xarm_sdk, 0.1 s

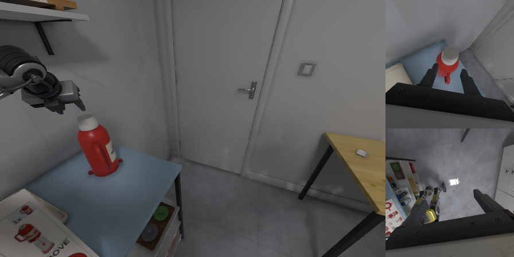R 345 -397 530, 0 0 -100, 0 -100 0, 110. L 451 551 367, 53 43 -73, 64 -77 2, 54. Base. Head 16 31. Camera 126 25 565, 82 24 -52, 28 -96 0
right.set_servo_cartesian([344.6, -396.7, 529.5, -179.9, 0.0, 0.0])
right.set_gripper_position(850)
left.set_servo_cartesian([451.1, 550.9, 367.1, 178.7, -43.1, 40.4])
left.set_gripper_position(416)
base.move(0.0, 0.0, 0.0)
head.move(16.3, 31.1)

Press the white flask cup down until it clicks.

right.set_servo_cartesian([344.9, -396.6, 529.3, -179.9, 0.0, 0.0])
left.set_servo_cartesian([439.9, 539.4, 358.2, 178.4, -42.4, 40.6])
left.set_gripper_position(725)
